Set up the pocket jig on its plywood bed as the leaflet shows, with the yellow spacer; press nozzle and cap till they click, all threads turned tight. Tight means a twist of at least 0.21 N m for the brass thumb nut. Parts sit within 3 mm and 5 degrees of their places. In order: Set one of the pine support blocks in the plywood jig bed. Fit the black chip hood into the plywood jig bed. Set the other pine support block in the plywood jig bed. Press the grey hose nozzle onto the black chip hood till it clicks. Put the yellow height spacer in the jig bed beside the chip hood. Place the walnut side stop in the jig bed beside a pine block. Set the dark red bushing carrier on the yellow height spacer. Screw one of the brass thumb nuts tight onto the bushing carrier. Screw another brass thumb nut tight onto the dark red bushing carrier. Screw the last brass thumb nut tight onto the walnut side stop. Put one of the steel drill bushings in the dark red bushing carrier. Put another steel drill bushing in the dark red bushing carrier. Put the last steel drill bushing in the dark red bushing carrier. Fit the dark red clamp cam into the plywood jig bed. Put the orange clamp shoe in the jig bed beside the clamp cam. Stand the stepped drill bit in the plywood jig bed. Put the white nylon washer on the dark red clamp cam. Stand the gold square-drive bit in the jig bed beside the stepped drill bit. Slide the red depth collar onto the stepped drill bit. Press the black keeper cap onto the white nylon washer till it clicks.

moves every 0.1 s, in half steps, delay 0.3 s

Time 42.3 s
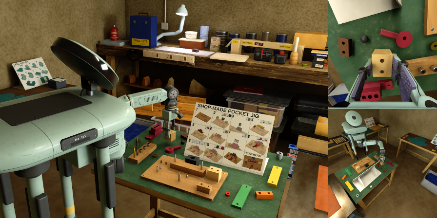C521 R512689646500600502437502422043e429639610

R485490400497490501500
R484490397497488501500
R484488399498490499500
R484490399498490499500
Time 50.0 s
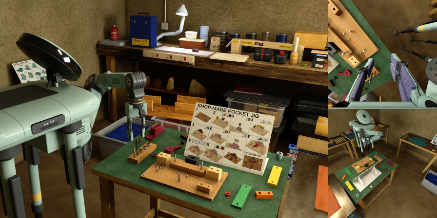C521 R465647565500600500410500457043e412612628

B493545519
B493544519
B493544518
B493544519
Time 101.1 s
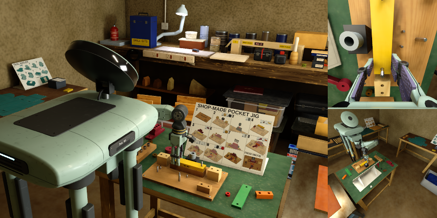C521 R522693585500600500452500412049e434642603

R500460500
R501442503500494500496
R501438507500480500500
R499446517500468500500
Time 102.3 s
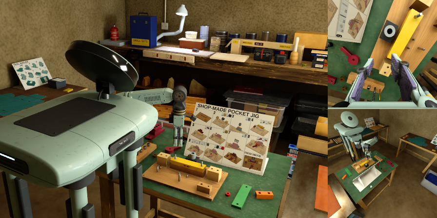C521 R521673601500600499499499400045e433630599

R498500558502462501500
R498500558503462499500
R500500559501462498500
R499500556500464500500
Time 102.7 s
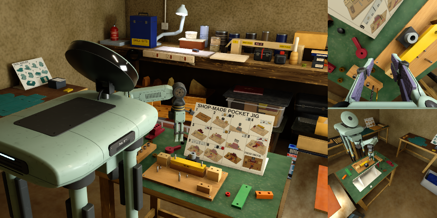C521 R521673613500600499528499404045e434628598

R499500556502464501500
R498500558502462501500
R500500559500462500500
R500500559500462500500
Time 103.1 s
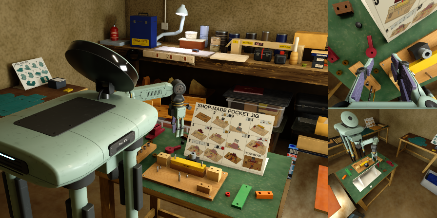C521 R521673626500600499554500416045e436627599

R499500556503462499500
R498500558503462499500
R498500558502464501500
R501502557502464501500
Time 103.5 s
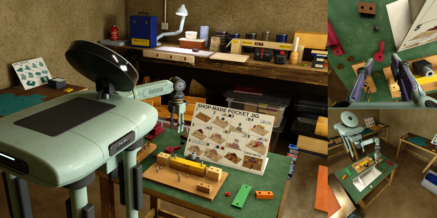C521 R521673639500600499576499435045e441627600

R504502556502462501500
R505500559500460500500
R507500558501462498500
R512500558503464499500
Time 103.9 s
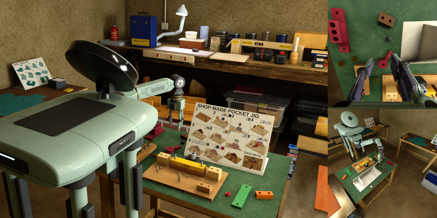C521 R521673653500600499593500462045e448627601

R517500556502464501500
R525500553502462501500
R531500549502462501500
R540500542502462501500
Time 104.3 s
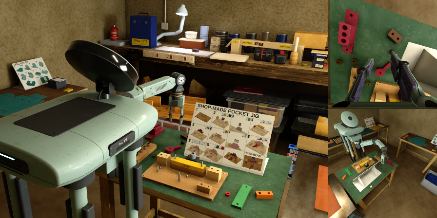C521 R524673665500600499599500489045e459629603

R548500534502462501500
R548508519502462501500
R543524506502464501500
R532540501502464501500
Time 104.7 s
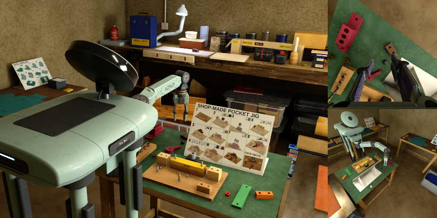C521 R531673673500600499599500515045e480633602

R522552501500462500500
R512554499501462498500
R504556500501462498500
R503552499500468500500
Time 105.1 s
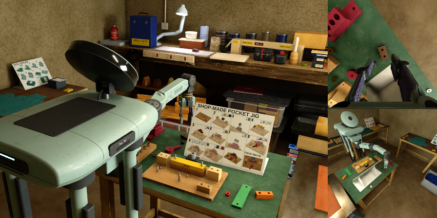C521 R539683674500600499589501545045e489637601

R503546499500478500500
R500530500500488500500
R497514501
hold
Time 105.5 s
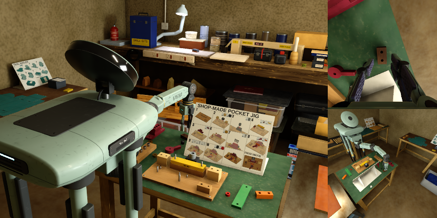C521 R539692674500600500579500562045e483641604

hold
hold
R499512497
R500526496503502499500
R499536497
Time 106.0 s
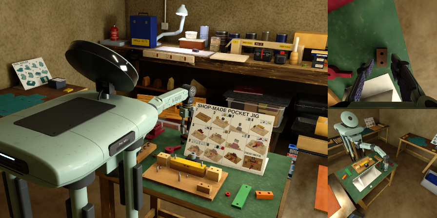C521 R539694674500600500577500564045e483642604

R498536499500500500500
R500528500
R500518500
hold
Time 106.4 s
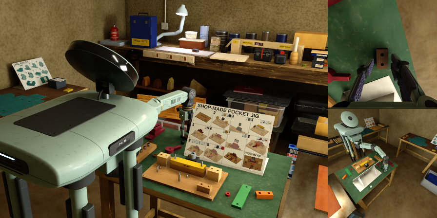C521 R539700673500600501578499563045e479644605

R500502500
R500500500500500500460
R500500500500500500460
R500500500500500500460
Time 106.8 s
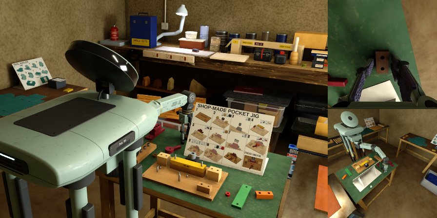C521 R539703673500600500578500563045e479646605

R500500500500500500460
R500500500500500500465
hold
hold
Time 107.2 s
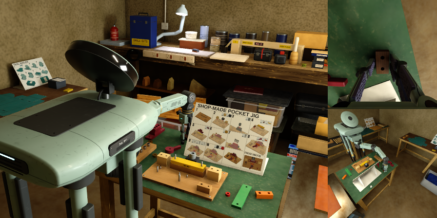C521 R539703673500600500578500563032e479646605

hold
hold
hold
R500496500
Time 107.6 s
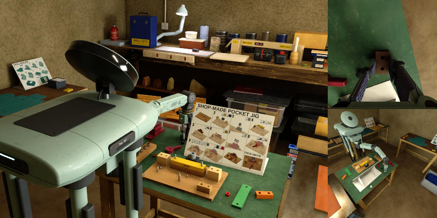C521 R539703673500600500578500563031e479646605

R500474500500506500500
R500444500500512500500
R497416497500520500500
R491402490500526500500
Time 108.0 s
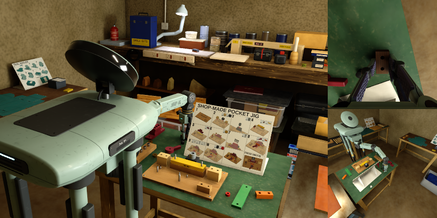C521 R539701673500600500579500562031e479645605

R472414470500530500500
R452438446500530500500
R444472423497530501500
R447492407497530501500
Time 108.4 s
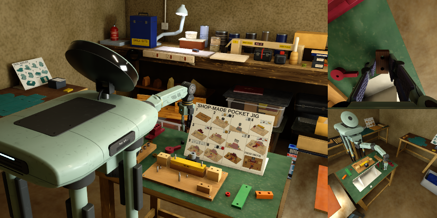C521 R538684671500600501587499549031e476635604

R452502396497530501500
R454502392496530500500
R457500394496530500500
R460502393497532501500
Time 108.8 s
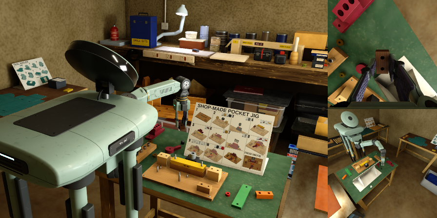C521 R525679651500600502597500525031e449627602

R461502395497530501500e428514484
R459502394496530500500e432532490
R459502394496530500500e435526484
R460500393497530501500
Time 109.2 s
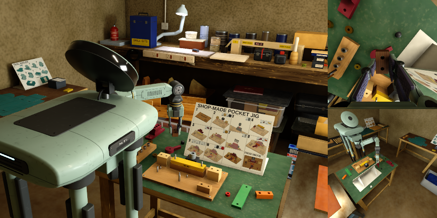C521 R516678628500600501600500503031e432626597

R460500393497530501500
R460502393497530501500
R461506395497530501500
R460512397497530501500
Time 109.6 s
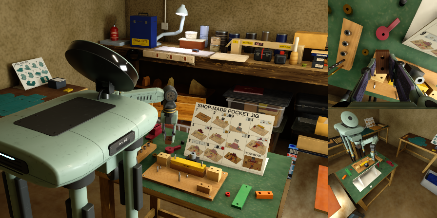C521 R507678605500600501598500480031e419629592

R465530410496528500500
R475546432496524498500e477538497
R489548460498516499500
R499540482498508499500
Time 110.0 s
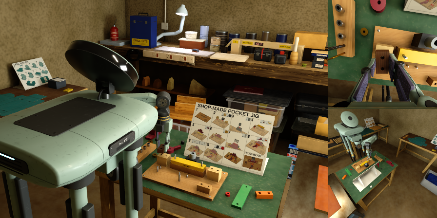C521 R500680587500600501592501461031e410631587

R502520495
R503506499
hold
hold
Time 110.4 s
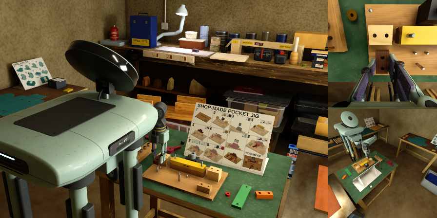C521 R498689579500600500588500452031e408636588

R501504498
R502506496502498501500
R502506496
R502504496
R499504497501500498500
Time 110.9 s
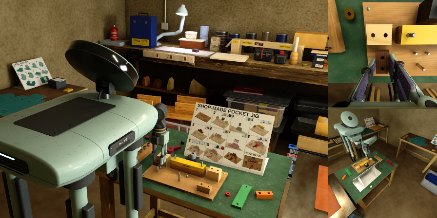C521 R498690579500600500588500453031e409636588

hold
R500502500
hold
R500504500
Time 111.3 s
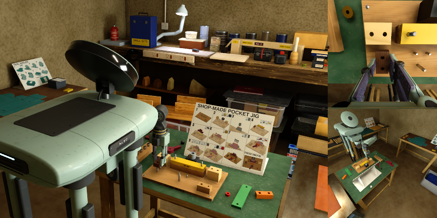C521 R498691578501600501588500453031e408636588

R500508500
R500510500
R500512500
R500516500
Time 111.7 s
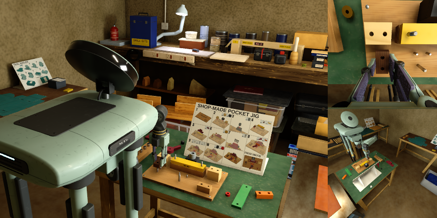C521 R498692578501600501588500453031e408637588

R500518500
R500520500
R501520498
R501518498
